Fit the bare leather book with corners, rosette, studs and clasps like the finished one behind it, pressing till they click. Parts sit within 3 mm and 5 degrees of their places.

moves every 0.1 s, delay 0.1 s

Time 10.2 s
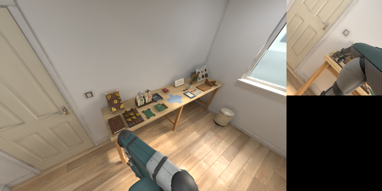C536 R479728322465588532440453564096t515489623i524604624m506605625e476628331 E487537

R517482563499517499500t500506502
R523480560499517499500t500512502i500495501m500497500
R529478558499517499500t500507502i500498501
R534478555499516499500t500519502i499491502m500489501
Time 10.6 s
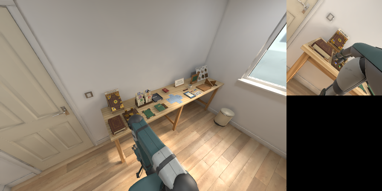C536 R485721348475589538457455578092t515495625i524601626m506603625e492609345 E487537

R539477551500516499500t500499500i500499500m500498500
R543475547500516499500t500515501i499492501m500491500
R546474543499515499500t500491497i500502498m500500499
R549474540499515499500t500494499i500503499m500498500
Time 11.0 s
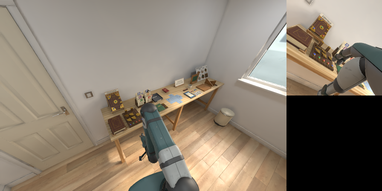C536 R500712369485590541475456586076t515504627i524595627m506597626e510593350 E487537

R552474535499515499500t500509499i500495500m500491499
R555473529499515499500t500497499i500498499m500499500
R558471525499515499500i500498499
R559471522499514499500t500496499i500502499m500499500
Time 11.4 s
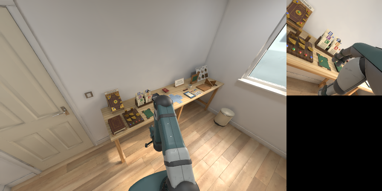C536 R520701384494591541494458591066t515509626i523591626m506589625e528577347 E487537

R559471517499514499500t500510500i500496501m500492500
R560471511499514499500t500499499i500499500m500499500
R562470506499514499500t500509500i500492500m500495500
R562470504499514500500t500495499i500502499m500502500
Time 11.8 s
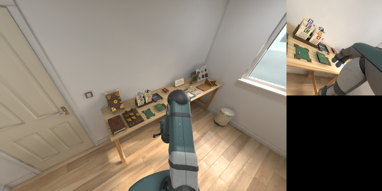C536 R544689391503592540512460591065t515509625i523590626m506587625e543564339 E487537

R562469499499514500500t500500499i500502500m500499500
R561469494499514500500i501500500
R560469488499514499500t500502500i500497500m500498500
R559469486499513499500t500508500i500493500m500495500
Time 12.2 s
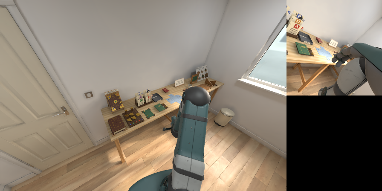C536 R569676391511592537530461587068t515506624i524591626m506587625e553553327 E487537

R558469482499513500500t500503500i500501500m500499500
R557469477499514500500t500501500i500499500m500499500
R555468472499514500500t500498500i500499500
R553468468499513500500t500499500i500500499m500499500
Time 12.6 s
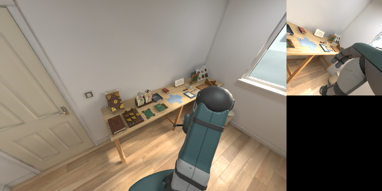C536 R593663385517593533546463581061t515511624i524588626m506585625e558544313 E487537

R550468465498513500500t500501500i500501500
R549468463498513500500t500508500i500498500m500496500
R546468459499513500500t500502500i500495500m500498500
R542469455499514500500t501512499i500492500m500494499
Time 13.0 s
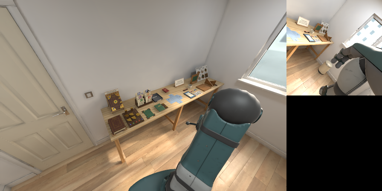C536 R614650371522593528561464571059t515511624i524587625m506584625e557537298 E487537

R539469452499514500500t500499500i500496500m501498500
R537469451499514500500t500508499i500497500m500495499
R528476462499510500500t499495500i501500500m500501500
R515489480499505500500i501500500
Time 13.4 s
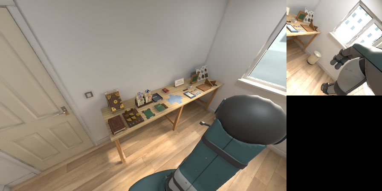C536 R628639355526594523572465560048t516517624i524581625m506580625e551532284 E487537

Ri500501500m500502501
Ri499500500
hold
hold
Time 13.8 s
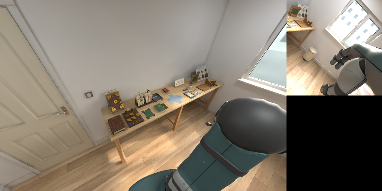C536 R633634348527594520576466555052t515514624i524581625m506580625e550531282 E487537

hold
R501500500
hold
hold
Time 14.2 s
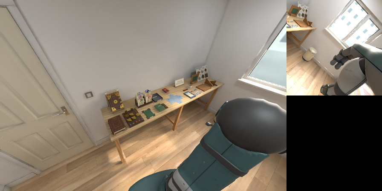C536 R634634348528594520576466555052t515513624i523580625m506580625e550531282 E487537

hold
hold
R500502500
R500507500e499507500
R500512500e499513499
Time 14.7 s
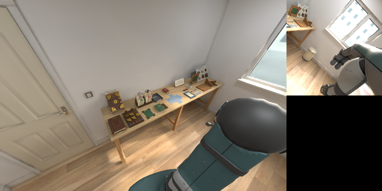C536 R634635347528594520576466555052t515513624i523580625m506580625e550531282 E487537

R500517500e498518499
R500520500e500520500
R500525500e502522501
R500527500e503523502
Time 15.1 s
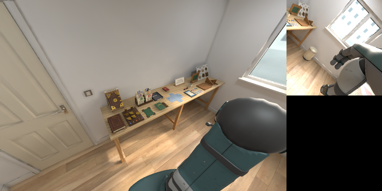C536 R634635347528594520576466555052t515513624i523580625m506580625e550530282 E487537

R500525500e502523501
R500523499e500522500
R500521499e500521500
R500521500500500500500e500521500
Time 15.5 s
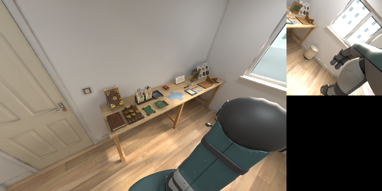C536 R634636347528594520576466555052t515513624i523580625m506580625e551531283 E487537

R500521500e499521500
R500522500e500522500
R500520500e499521499
R500521500e500522500
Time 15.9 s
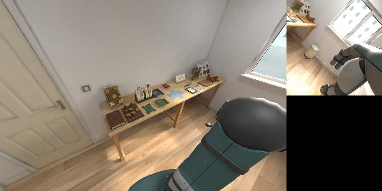C536 R634636347528594520576466555052t515513624i523580625m506580625e551531283 E487537

R500521500e499522500
R500522500e500522500
R500521500e499522500
R500522500e500522500
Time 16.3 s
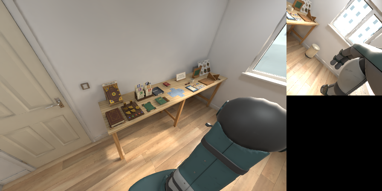C536 R634636347528594520576466555052t515513624i523580625m506580625e551531283 E487537

R500522500e500522500
R500522500e500522500
R500521500e500522500
R500521500e499521500
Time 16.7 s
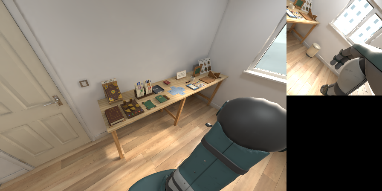C536 R634636347528594520576466555052t515513624i523580625m506580625e551531283 E487537

R500521500e500521500
R500521500e500521500
R500521500e500521500
R500521500e500521500
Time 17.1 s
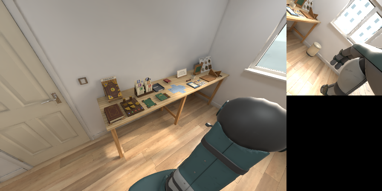C536 R634636347528594520576466555052t515513624i523580625m506580625e551531283 E487537

R500520500e499521500
R500518500e497521498
R500513500e495519497
R500509500e497512498
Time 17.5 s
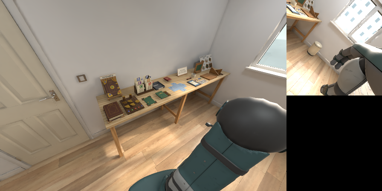C536 R634635347528594520576466555052t515513624i523580625m506580625e550530282 E487537

hold
hold
hold
hold
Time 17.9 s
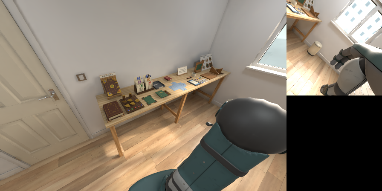C536 R634634347528594520576466555052t515513624i523580625m506580625e550531282 E487537

hold
B500500502
B501500508
B503500518
B505500528
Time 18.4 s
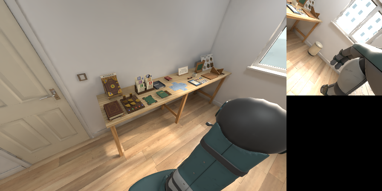C536 R634634347528594520576466555052t515513624i523580625m506580625e550531282 E487537

R499500501 B507500537
B508500546
B510500554
B511501561
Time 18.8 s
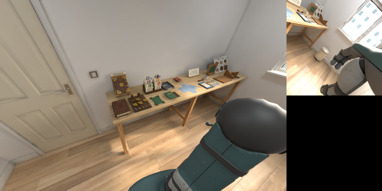C536 R634634348528594520576466555052t515513624i523580625m506580625e550531281 E487537

B512501567
R499500501 B512501573
B513501577
B514501581
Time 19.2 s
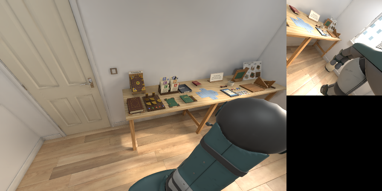C536 R633634348528594520576466555052t515513624i523580625m506580625e550531281 E487537

B515501583
B516501585
B516501586
B515501586
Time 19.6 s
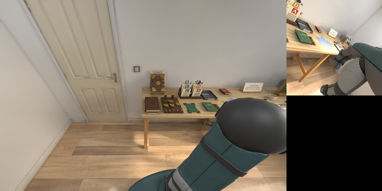C536 R633634348528594520576466555052t515513624i523580625m506580625e550531281 E487537

B514501583
B514501581
B514501577
B513501572
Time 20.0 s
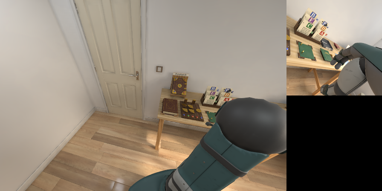C536 R633634348528594520576466555052t515513624i523580625m506580625e550531282 E487537

B512501566
B510501559
R500500500 B509501551
B507501543
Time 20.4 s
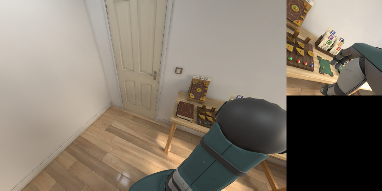C536 R633634348528594520576466555052t515513624i523580625m506580625e550531281 E487537

B506501535
R500500500 B505501526
R501500499 B503500516
hold
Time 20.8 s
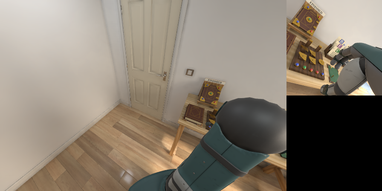C536 R633634348528594520576466555052t515513624i523580625m506580625e550531282 E487537

hold
hold
hold
E498500
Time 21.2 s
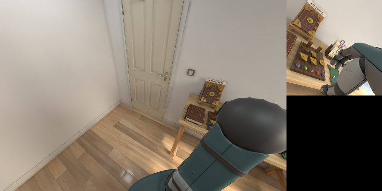C536 R634634347528594520576466555052t515513624i523580625m506580625e550531282 E487537

E485503
E458509
E425517
E392524
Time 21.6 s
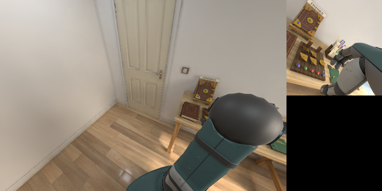C537 R623634359526594523571466561052t515513624i523580625m506580625e545531286 E482538

E366529
E351533
E347533
E356532
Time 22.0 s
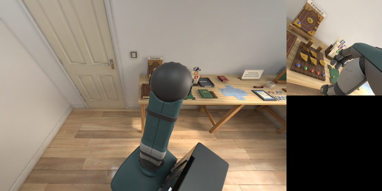C544 R540632406510594533529466589052t515513624i523580625m506580625e511529304 E450545

E377527
E407520
E444512
hold
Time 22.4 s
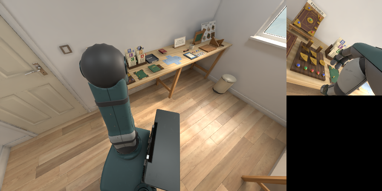C551 R452630406493594534482466592052t515513624i523580625m506580625e476527302 E421551

hold
hold
hold
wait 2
R490510516498496496500t500499500i500501500m500501500
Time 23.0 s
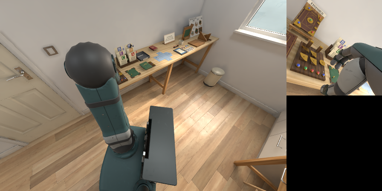C551 R442630403491594533477466591052t515513624i523580625m506580625e472527301 E418552

R479520533496493492500
R473527542495491490500
R473526542495491490500t501498500i500501500m500501500
R473524539495491491500m500501500
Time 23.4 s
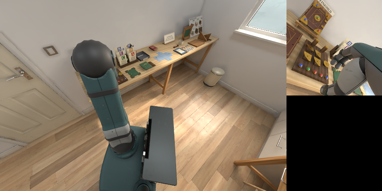C551 R436637413497596528467473590053t515513624i523581625m506581625e468531313 E418552

R473524540496490491500i500502500m500502500
R472525541496490491500
R473525541496490491500t500499500
R473525540496491491500
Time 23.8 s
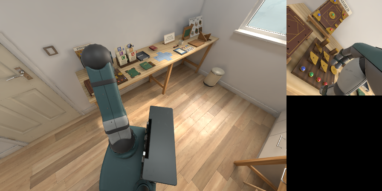C551 R425647430507597522452484586056t515511624i523583625m506583625e460542332 E418552

R472525540496490492500t500498500i500501500m500501500
R472525540496490492500
R474525539496491492500m500501500
R479526531497492494500
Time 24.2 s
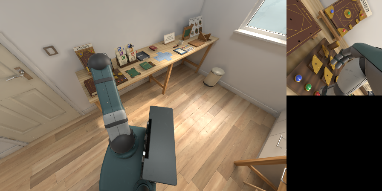C551 R415657446517597517439497579059t515510624i523583625m506584625e452559347 E418552

R484524522498494496500
R491515511500497498500
R497505504
R500500500
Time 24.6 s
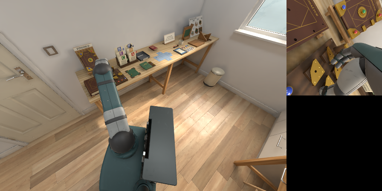C551 R408667456523596515433505574059t515509624i524584625m506584625e448575355 E418552

hold
R500500500500500500500
hold
R500505500
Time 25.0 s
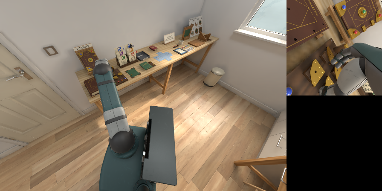C551 R408667456523596515433504574059t515509624i524584625m506584625e448575355 E418552

R499515501
R499522501
R500523501
R500520500
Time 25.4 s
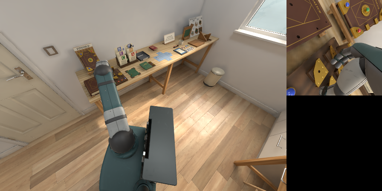C551 R408672456523596515433504574059t515509624i524584625m506584625e447579357 E418552

R500517500
R500512500
R500505500
hold
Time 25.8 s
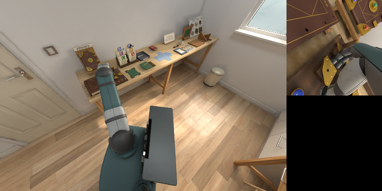C551 R408679456523596515433504574059t515509624i524584625m506584625e447583358 E418552

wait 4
R499500500
hold
R499500500
hold
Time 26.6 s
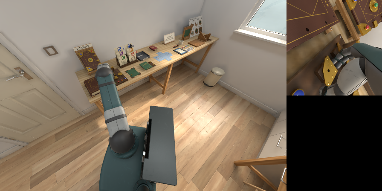C551 R408679456522596515433504574059t515509624i524584625m506584625e446583358 E418552

hold
R500500499
R501500499t500506500i500495500m500495500
hold
Rt500506500i500495500m500495500
Rt500505500i500495500m500495500
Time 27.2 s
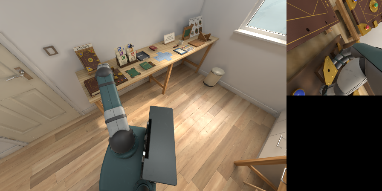C551 R408679456522596515433504574052t515513624i523580625m506581625e447583358 E418552

Rt500499500i501500500m500499500
Rt500503500i500499500m500499500
Rt500508499i500497499m500498499
Rt501511499i499495500m500496499
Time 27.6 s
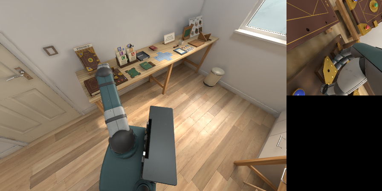C551 R408679456522596515433504574050t515514624i524579625m506578626e447583358 E418552

R500499500
R500495500t501510499i499494500m500494499
R500490500
R500483499t501510499i500493499
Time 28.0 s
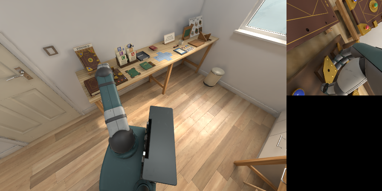C551 R408679456522596515433504574047t515516624i524579626m506578625e447583358 E418552

R501478496
R505471488
R510469478
R514476466
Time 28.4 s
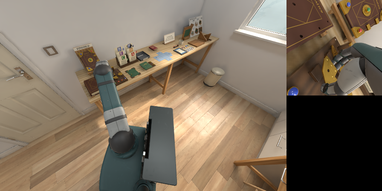C551 R409670454522596515433504574046t515516624i524578625m506577625e448575355 E418552

R516487458
R516494454
R516496456
R510497472
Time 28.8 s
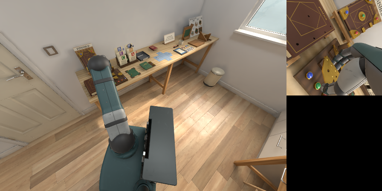C551 R415663438522596516433503574046t515516624i524577625m506577625e451558346 E418552

R504499489
hold
hold
hold
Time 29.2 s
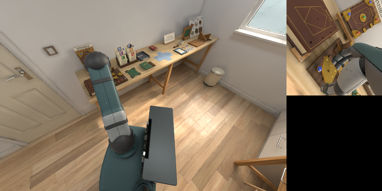C551 R417663431522596515433504574046t515516624i524577625m506577625e453553341 E418552

B508500502
B521500505
B537500509
B549501513
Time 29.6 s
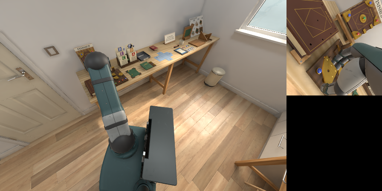C551 R417662431522596515433504574046t515516624i524577625m506577625e450553342 E418552

B558501515
B561501515
B560501513
B555501513
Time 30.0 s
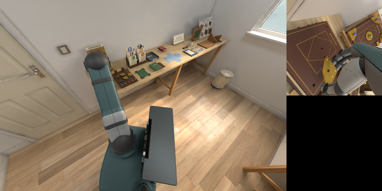C551 R417663431522596515433504574046t515516624i524577625m506577625e453553342 E418552

B545500510
B532500507
B516500504
hold
